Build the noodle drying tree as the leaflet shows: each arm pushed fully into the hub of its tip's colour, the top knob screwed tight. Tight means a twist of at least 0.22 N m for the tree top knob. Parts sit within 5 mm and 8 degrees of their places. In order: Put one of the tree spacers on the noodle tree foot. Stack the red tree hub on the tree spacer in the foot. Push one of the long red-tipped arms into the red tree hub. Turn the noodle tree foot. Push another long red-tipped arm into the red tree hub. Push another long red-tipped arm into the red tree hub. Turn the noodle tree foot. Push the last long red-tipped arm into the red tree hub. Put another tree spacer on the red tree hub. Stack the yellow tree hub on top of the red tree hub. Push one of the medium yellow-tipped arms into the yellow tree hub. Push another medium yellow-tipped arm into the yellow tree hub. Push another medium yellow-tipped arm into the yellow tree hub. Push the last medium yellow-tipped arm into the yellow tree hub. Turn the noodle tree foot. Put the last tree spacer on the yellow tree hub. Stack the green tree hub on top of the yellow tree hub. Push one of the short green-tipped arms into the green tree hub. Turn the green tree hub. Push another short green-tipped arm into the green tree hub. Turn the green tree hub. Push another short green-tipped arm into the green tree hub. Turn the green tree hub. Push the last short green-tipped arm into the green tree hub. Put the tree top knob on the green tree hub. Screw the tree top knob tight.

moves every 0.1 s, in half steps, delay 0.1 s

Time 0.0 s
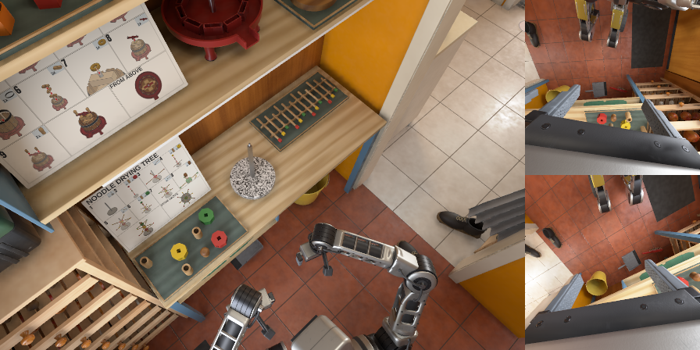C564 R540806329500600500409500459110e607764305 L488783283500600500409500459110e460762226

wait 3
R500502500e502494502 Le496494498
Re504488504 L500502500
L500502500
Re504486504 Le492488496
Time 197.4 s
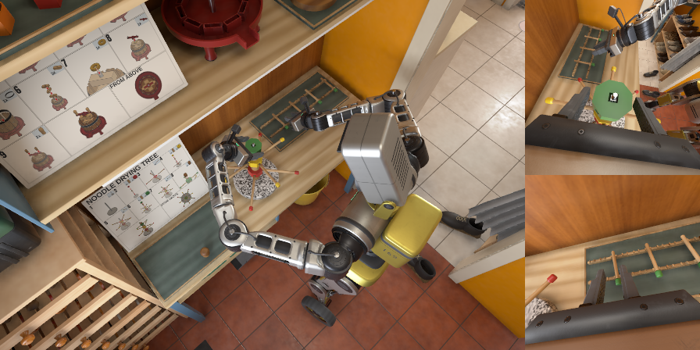C564 R525837491450564558576500565026e622786470 L490798430559564548563500422078e476765334

R500538500 L483494489
R500532500 L471484477498500502500
R500522500 L465474470496504504500
R500512498 L469464471493510512500
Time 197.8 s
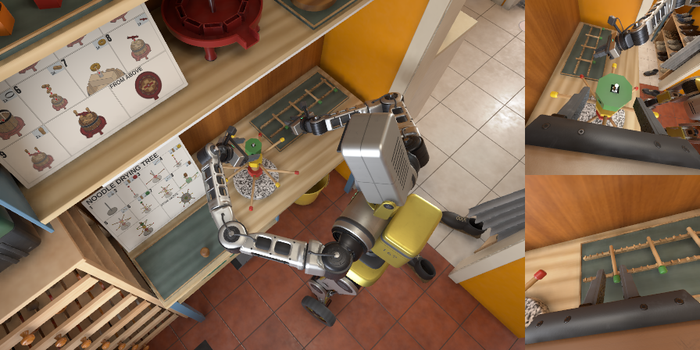C564 R525844491450564558576500565026e622790469 L485795426559566547562500422078e476764333

R500506500 L479460481487516521500
L498464494483526529500
L510474504480536535500
R500500500 L516484507482544537500
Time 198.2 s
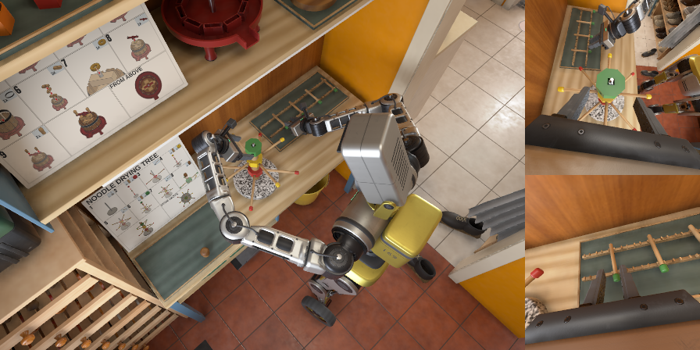C564 R525845491450564558576500566026e621790468 L482787423551582527546501411078e479753341

L516494507488550535500
L512502505491554532500
L510504506495554530500
L510504508499556528500
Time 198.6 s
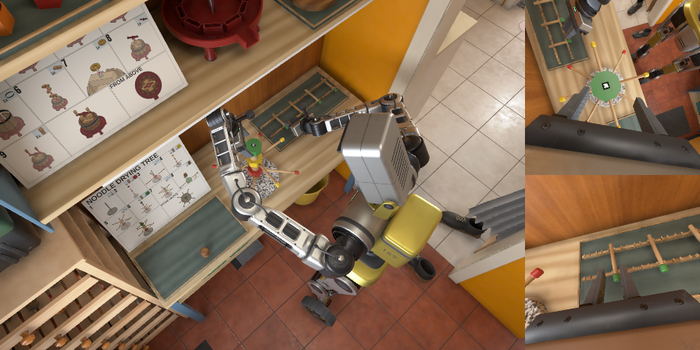C564 R525845491450564558576500566026e621790468 L485786424537593506512501401078e485747352

L508502508501558526500
L506502508505558524500
L506500508507558522500
L506500510509558520500
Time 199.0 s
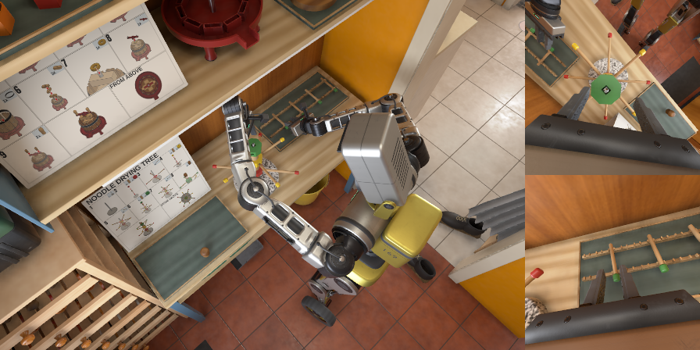C564 R525845491450564558576500566026e621790468 L487787426516599495464501407078e491744359

L506502510511558518500
L506502510509554516500
L504500508509548514500
L502500506506534510500
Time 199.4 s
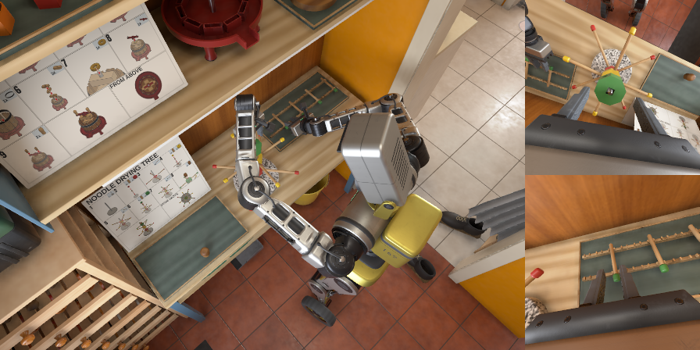C564 R525845491450564558576500566026e621790468 L488787428504600497432501426078e491743359

L500498504504520504500e500490496
L502500502502510502500
L502500502500504502500
hold
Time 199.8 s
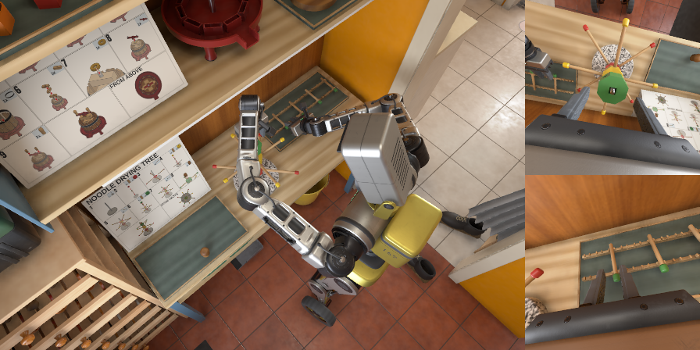C564 R525845491450564558576500566026e621790468 L488787429500600500422500437078e491741358

hold
hold
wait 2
R494510506 L500510500
R487522517 L500520498
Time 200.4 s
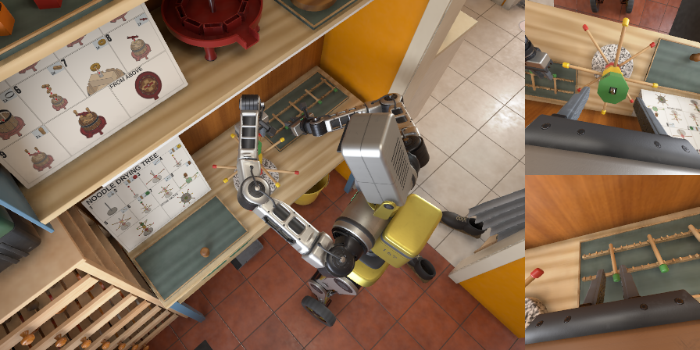C564 R525845491450564558576500566026e621790468 L488787429500600500422499437078e491741358

R477538527 L498534498
R470548535 L498544498
R470552535 L500546500502498500500
R473546531 L500540500
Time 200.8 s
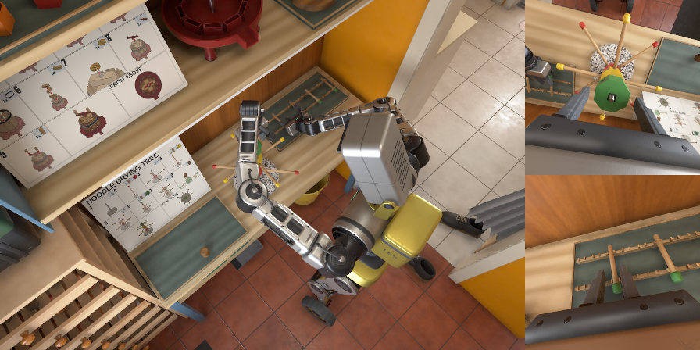C564 R519854497450564558576500565026e616794467 L488795429500600500423499437078e490744357

R481532523 L500526500
R489520515 L500516500
R496510506
L500502500
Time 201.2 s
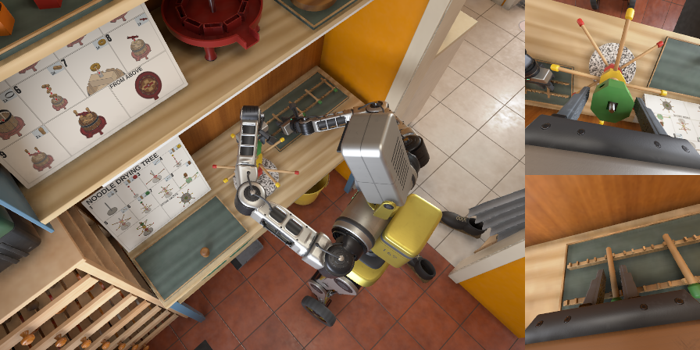C564 R516860502450564558576500565026e609797465 L488800429500600500423500436078e488747357

hold
R500500500498500500474 L500500500500500500460
L500500500500500500460
L500500500498500500460
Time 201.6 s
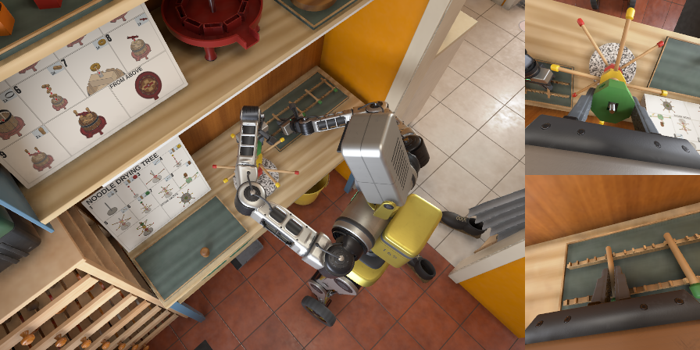C564 R515861502450565557575500566009e609797464 L488801429500600500423500436059e488748357

L500500498500500500490
L500500498500500500490
L500500500500500500490
hold
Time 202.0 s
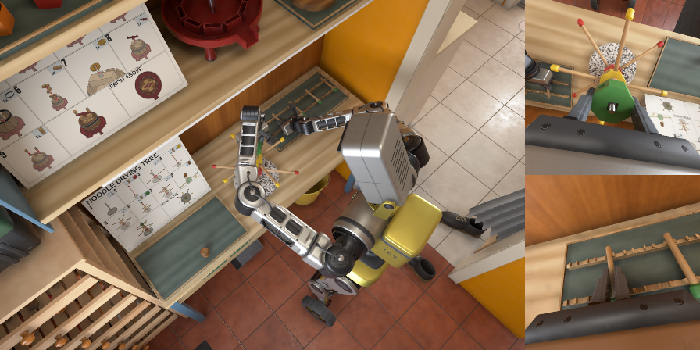C564 R515861502450565557575500566009e609797465 L488801429500600500423500436059e488747357

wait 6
R498500500
hold
hold
R500500500
R500498500
R500490500
R500474498
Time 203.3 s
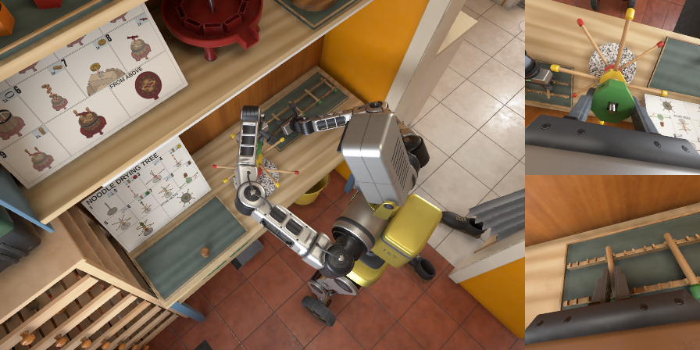C564 R515860502450565557576500566009e609797465 L488801429500600500423500436059e488748357

R499452488500496500500
R501432476500492500500
R502416460500488500500
R501406446500484500500
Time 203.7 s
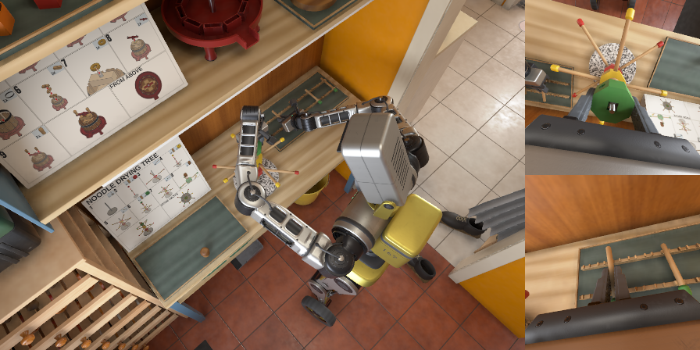C564 R516848498447565555573500569009e612793467 L488801429500600500423500436059e488748357

R501404434500480500500
R500404424500478500500
R500408416500476500500
R502414412500474500500
